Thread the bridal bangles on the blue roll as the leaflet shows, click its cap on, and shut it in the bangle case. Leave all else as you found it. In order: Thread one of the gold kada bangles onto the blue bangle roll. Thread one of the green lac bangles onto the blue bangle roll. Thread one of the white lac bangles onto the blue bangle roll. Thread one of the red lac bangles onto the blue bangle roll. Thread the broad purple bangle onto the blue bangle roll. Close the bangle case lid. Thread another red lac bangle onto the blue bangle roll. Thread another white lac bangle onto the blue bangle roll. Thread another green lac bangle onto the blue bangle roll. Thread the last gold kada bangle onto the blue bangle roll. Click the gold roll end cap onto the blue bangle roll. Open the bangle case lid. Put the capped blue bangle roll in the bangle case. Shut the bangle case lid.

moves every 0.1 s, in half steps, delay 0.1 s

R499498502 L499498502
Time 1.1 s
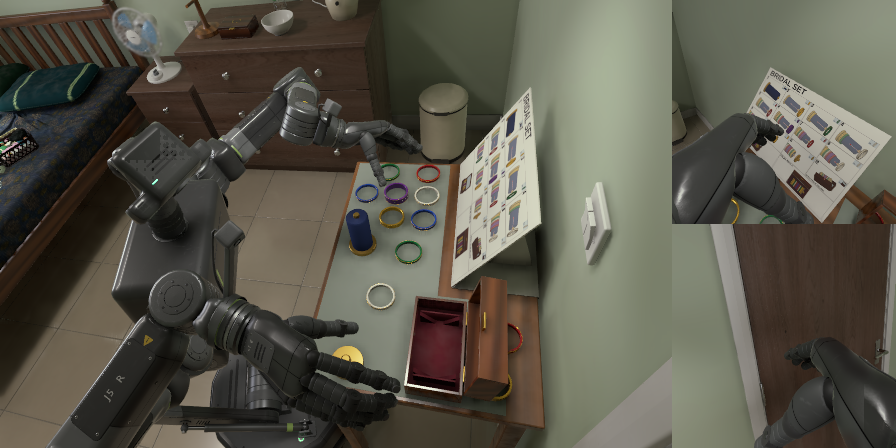C550 R486617296582556509538457418096t515488623i521606624m504606625r487607622l472604602e391623252 L503655413555567451432502427096t515512623i521394624m504394625r487393622l472396602e444651490

R497492501 L497494501
R494482501e494484501 L497480501e508510491
R493466500e490464501 L494464501e510510485
R494452501499500497500e487444501 L494450501499500497500e507502481
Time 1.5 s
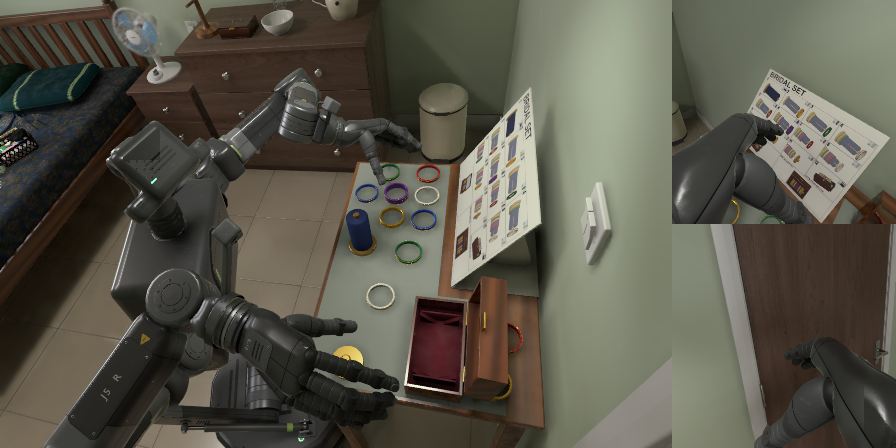C550 R485615296582556509538457418096t515488623i521606624m504606625r487607622l472604602e390622252 L503652413555567451432502427096t515512623i521394624m504394625r487393622l472396602e444652490

R494442501e488436504 L496444502e503490481
R496438502e489434507 L499440502e502484478
R499444502e490438505 L499446502e500478481
R501452503e492440505 L500452500e498476485
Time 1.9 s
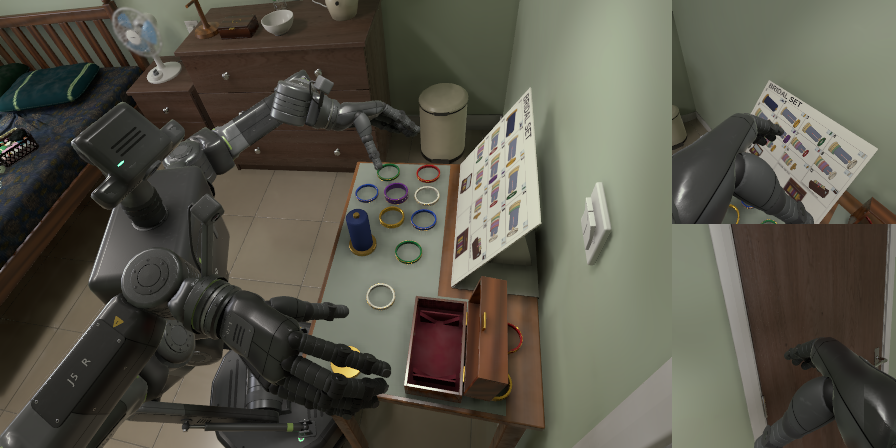C550 R484604296583555509538457418096t515488623i521606624m504606625r487607622l472604602e388610253 L502641413556567451432503427096t515512623i521394624m504394625r487393622l472396602e445650486

R501452503e493442503 L502452501e498476485
R501450503e493442503 L502452501e498474485
R502452501e495444504 L501454503e497474486
R502458501e496448502 L501458503e497476486
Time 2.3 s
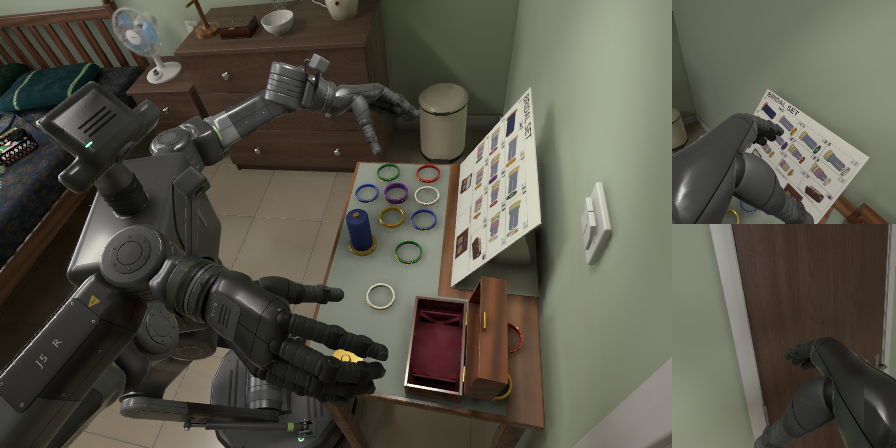C550 R484596296583555509538457418096t515488623i521606624m504606625r487607622l472604602e386599254 L503633413556567451432503427096t515512623i521394624m504394625r487393622l472396602e445645482

R502456501e498448503 L501456503e498478485
R502456504e499448502 L502458501e499478483
R502456504e499448502 L502460501e500482481
R502458504499500502500e500450500 L502460501499500502500e502486478
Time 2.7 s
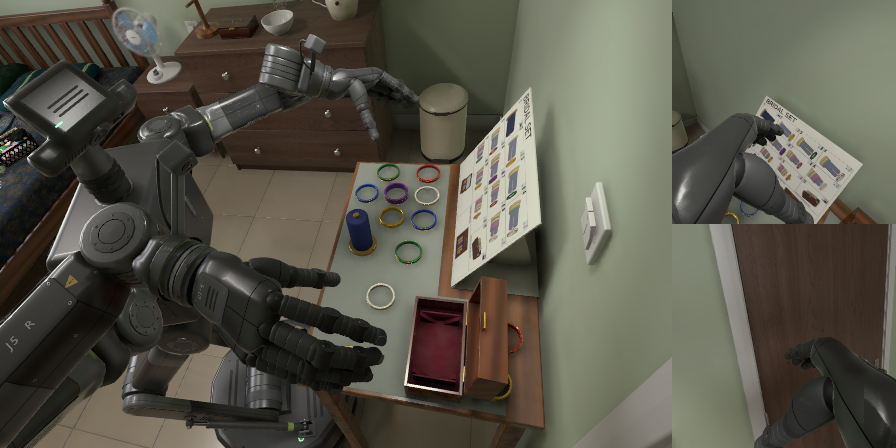C550 R485586296583555509538457418096t515488623i521606624m504606625r487607622l472604602e385588254 L503623413555567451432503427096t515512623i521394624m504394625r487393622l472396602e444641480

R502464501e503454499 L502466504e502492475
R502476501e504466498 L502478501e503504473
Re504484498 L501492503e504514479
R501498503 Le504514486
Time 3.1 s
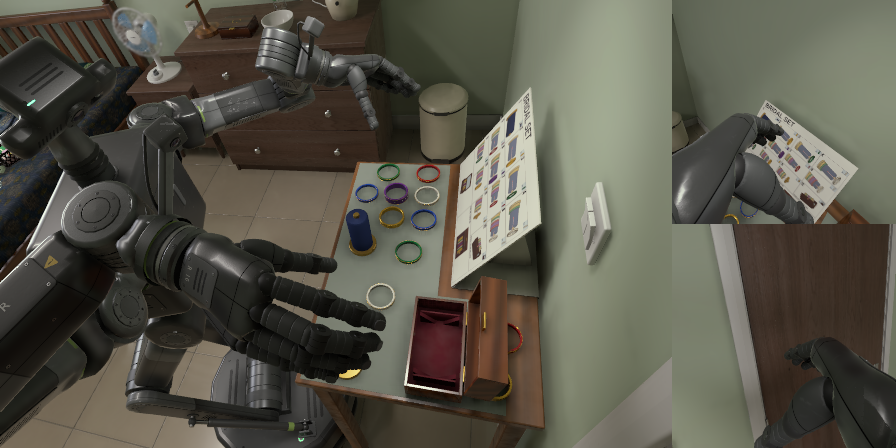C550 R485580296583556509538457418096t515488623i521606624m504606625r487607622l472604602e386579254 L503618413555567450432502427096t515512623i521394624m504394625r487393622l472396602e445639475

hold
hold
hold
hold
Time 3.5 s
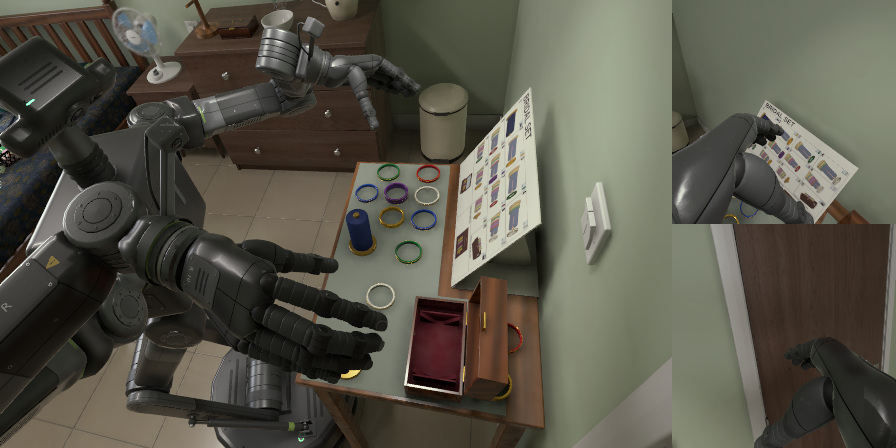C550 R486581296583556509538457418096t515488623i521606624m504606625r487607622l472604602e386579254 L503618413555567450432502427096t515512623i521394624m504394625r487393622l472396602e445641474

hold
Li501500500r500513502l500503502
Li502500500m501500500r500540494l502524507
Li502500500m502500500r502561468l506556494
Lm502500500r503550450l507560465
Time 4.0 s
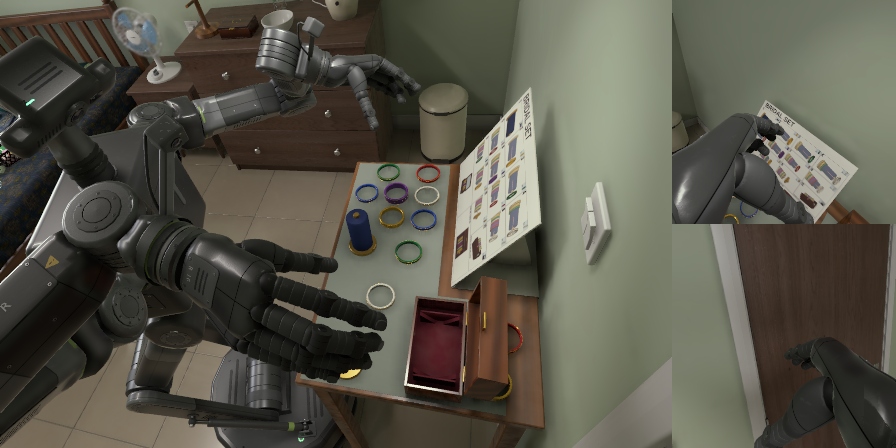C550 R486581296583556509538457418096t515488623i521606624m504606625r487607622l472604602e386579254 L503618413555567450432502427096t515512623i523395624m505394625r487424620l473413609e445641474

Lr502522455l504536454
Lr501504476l501507468
Ll500499487
L501500503t500499500i500503501m500501500r500500497l501499495
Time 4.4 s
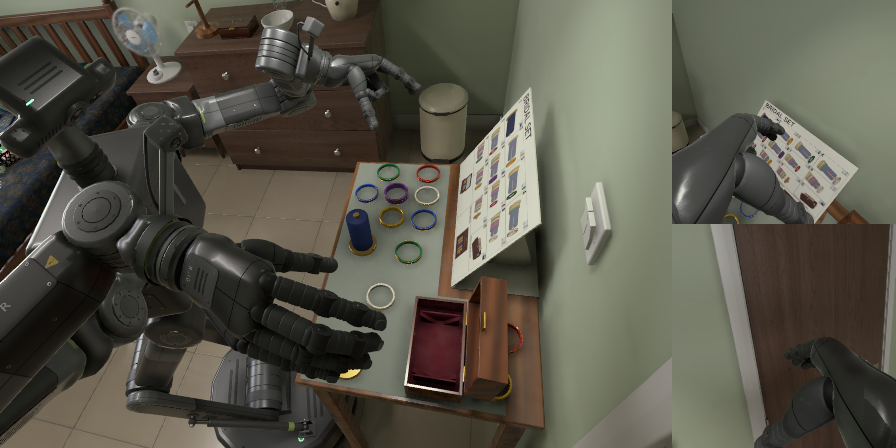C550 R485581296583556509538457418096t515488623i521606624m504606625r487607622l472604602e386579254 L503618413555567450432502427096t515512623i523394624m506394625r490460569l478462565e445641474

L499508506502500501500t500495501i500508501m500505500e494498510
L498524511e483498527
L496548518502502501500t500492501i501505500m500505500l500500499e469514542
L492572528502504501500m500505500
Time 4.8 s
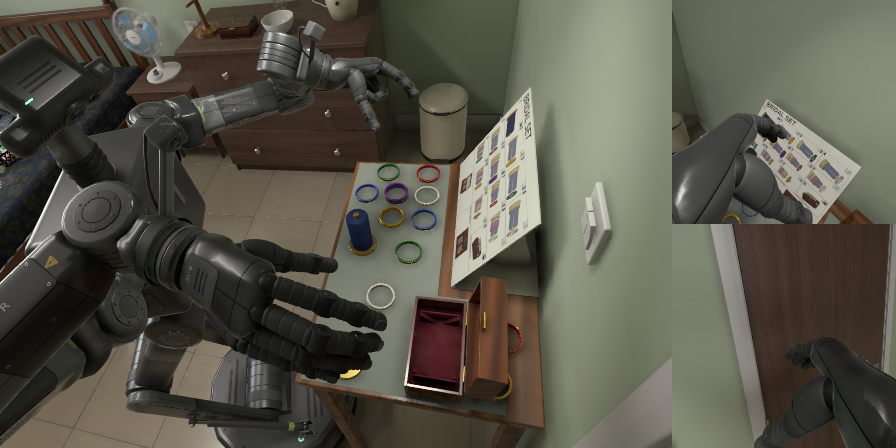C550 R485580296583556509538457418096t515488623i521606624m504606625r487607622l472604602e386579254 L503620414555568451432502427093t515508624i523402626m506398625r490460566l479461560e444641476

L489590536503506499500t500498500i500501500m500501500
L488598538503506499500t500489502i499506501m500506501r500500498l500500499
L488604538503506499500t500499500i499500500m500502500r500499500l501500500
L488604538502506501500t500502500i500499500
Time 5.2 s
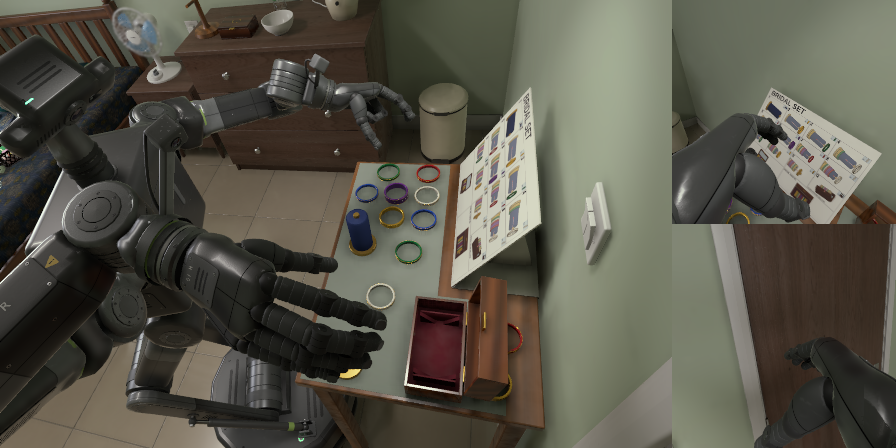C550 R485581296583556509538457418096t515488623i521606624m504606625r487607622l472604602e386579254 L501639421553569450429504430078t515499625i523406626m506404626r490460565l479461559e434651485

L490606539503506502500t500505499r500500501
L490604539504506500500
L489604536504506500500
L489606536503506499500
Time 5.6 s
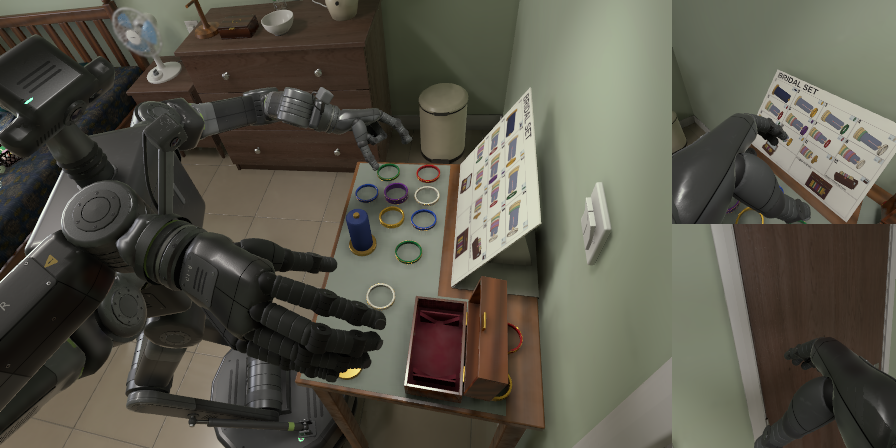C550 R485580296583556509538457418096t515488623i521606624m504606625r487607622l472604602e386579254 L499660428551570450426505433084t515503625i523404626m506403625r490460566l479461560e418660493

L490606539502504501500
L490606539502504501500
L492604535504504500500e440508521
L491606532504506500500
